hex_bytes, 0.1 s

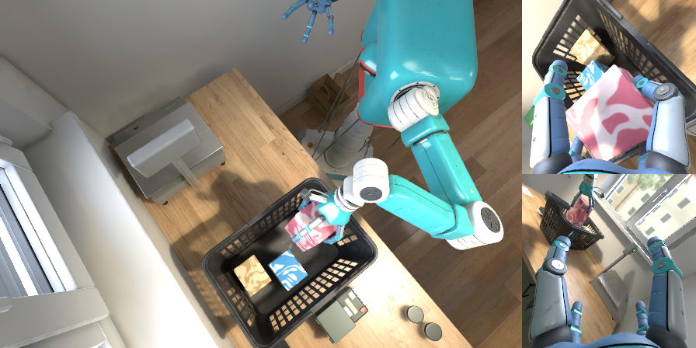R 140 715 693, -38 7 -92, -92 -1 38, 126, tips 0 -73 123, 72 0 123, 0 72 123, -72 0 123. L 137 757 100, -39 88 -29, -60 0 80, 83, tips 0 50 123, 76 0 122, 0 -47 123, -76 0 122. Camera 1084, 0 96 29, 100 0 0

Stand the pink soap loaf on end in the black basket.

8008008008008008000008008008008008008008008008008008008007787FA913800800800761800800800800800800800800800800800800
